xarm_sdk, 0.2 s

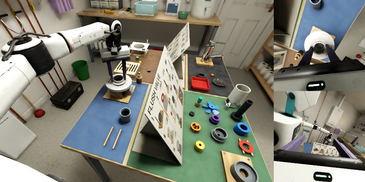R 271 -199 453, 19 98 -7, 95 -16 27, 128. L 615 321 106, 0 0 -100, -63 78 0, 56. Base. Camera 147 30 524, 68 27 -69, 37 -93 0
right.set_servo_cartesian([271.0, -198.6, 453.1, 104.7, -74.0, 155.0])
right.set_gripper_position(850)
left.set_servo_cartesian([614.6, 321.4, 106.5, -179.9, 0.0, -141.3])
left.set_gripper_position(374)
base.move(0.0, 0.0, 0.0)

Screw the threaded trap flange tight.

left.set_servo_cartesian([614.6, 321.4, 106.5, -179.8, 0.0, -167.4])
left.set_gripper_position(309)
base.move(-0.1, 0.0, 0.0)
